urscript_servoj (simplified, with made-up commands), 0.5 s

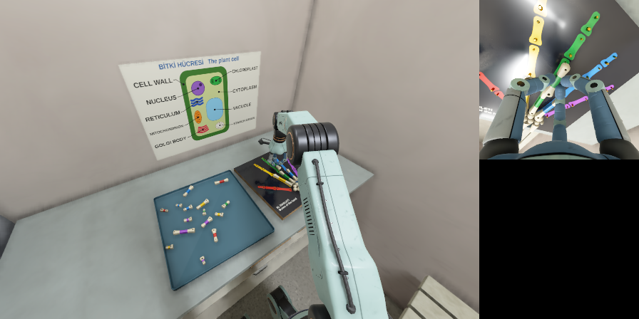R joints 33 46 58 5 65 52, 526 -358 59, 0 -4 -100, 7 -100 4, 9, tips 0 -16 147, 9 7 144, -8 7 144. Torso joints 165. Base. Camera 53 165 646, 65 -41 -64, -53 -85 0
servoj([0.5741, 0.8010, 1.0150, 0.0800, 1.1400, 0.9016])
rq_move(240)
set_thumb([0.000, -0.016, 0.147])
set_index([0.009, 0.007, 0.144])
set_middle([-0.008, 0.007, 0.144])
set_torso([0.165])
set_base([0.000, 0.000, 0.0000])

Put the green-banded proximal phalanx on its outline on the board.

servoj([0.5748, 0.8091, 1.0116, 0.0786, 1.1337, 0.9070])
rq_move(255)
set_thumb([0.000, -0.010, 0.144])
set_index([0.009, 0.003, 0.143])
set_middle([-0.007, 0.003, 0.143])
